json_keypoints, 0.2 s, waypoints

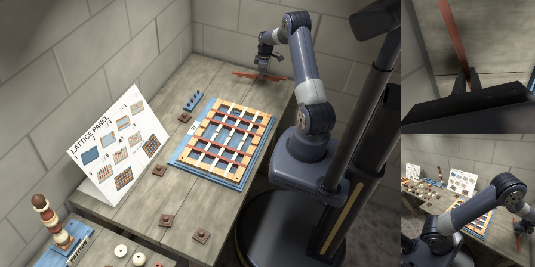R 397 -443 69, 0 0 -100, -24 97 0, 13. Base. Camera 36 1026 1227, 30 -61 -73, -90 -43 -1
{"arm": {"points": [397.1, -442.4, 188.7, 400.9, -458.9, 68.8, 392.9, -427.0, 68.7]}, "base": [0.0, 0.0, 0.000]}

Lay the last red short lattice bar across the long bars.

{"arm": {"points": [400.2, -395.2, 205.3, 404.9, -403.3, 85.3, 394.2, -386.3, 85.4]}}
